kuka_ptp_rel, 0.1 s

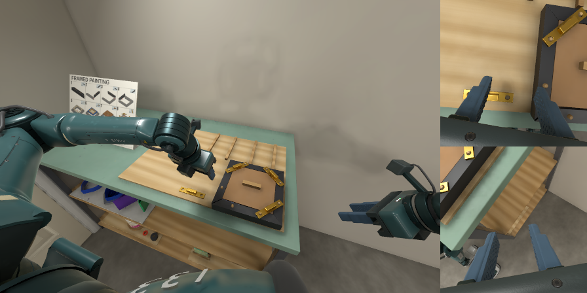R joints 51 73 -54 129 -101 63 5, 414 -217 88, 36 40 -85, 73 -68 -1, 40. L joints 88 59 -88 134 -111 82 70, 401 188 101, 38 -6 -92, -11 -99 2, 56. Torso joints 382. Base. Camera 111 29 462, 74 26 -62, 33 -94 0

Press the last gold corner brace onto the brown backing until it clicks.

R: PTP_REL {A1 -0.01, A2 -0.02, A3 -0.01, A4 -0.07, A5 0.03, A6 -0.02, A7 -0.07}
L: PTP_REL {A1 -0.28, A2 1.87, A3 0.00, A4 0.86, A5 0.08, A6 0.48, A7 0.67}
